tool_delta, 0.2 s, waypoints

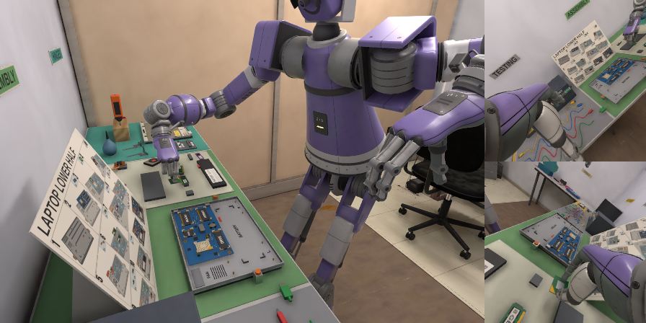R -230 455 846, -1 100 0, 40 0 -92, 10, tips 15 29 124, 16 61 126, 7 45 63, -10 43 56. L 244 212 380, 0 100 0, 98 0 19, 96, tips 15 12 123, 21 -106 124, 4 -106 125, -13 -107 122. Base. Camera 528, 0 43 90, 100 1 0

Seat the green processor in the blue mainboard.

R500511496500500507490t501514496i502487496m500500500r500500500 L500500500
